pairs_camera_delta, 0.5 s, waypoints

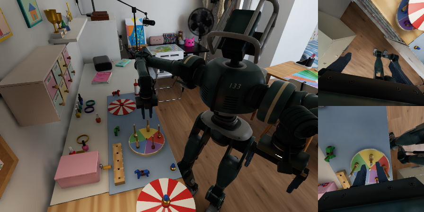R -65 55 964, 0 82 57, 97 -15 21, 28. L 329 207 528, 1 82 58, -70 -41 58, 110. Base. Camera 744, -1 -82 -58

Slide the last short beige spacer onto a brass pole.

R: position x=-48 y=-99 z=+138 rotation rx=+0.8 ry=+26.8 rz=+18.5 | L: position x=+0 y=+0 z=+0
